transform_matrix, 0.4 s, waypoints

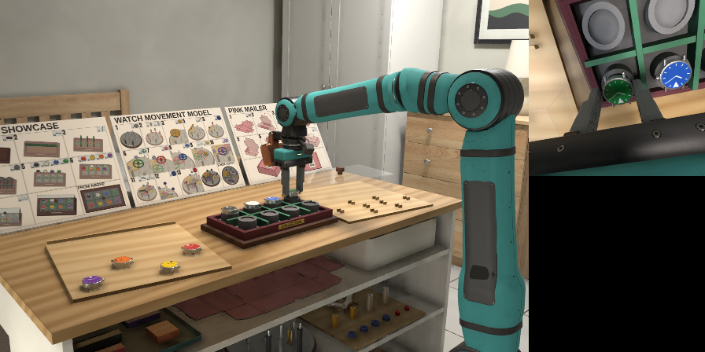R 621 -229 81, 0 0 -100, 42 91 0, 43. Base. Camera 47 1175 485, 42 -88 -23, -90 -43 1
matrix: -0.907 0.421 -0.002 0.621 0.421 0.907 0.001 -0.229 0.002 0.000 -1.000 0.081; gripper: 0.043
base: 0.000 0.000 0.000

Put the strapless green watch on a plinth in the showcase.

matrix: -0.907 0.421 0.009 0.620 0.421 0.907 0.006 -0.229 -0.005 0.009 -1.000 0.072; gripper: 0.040
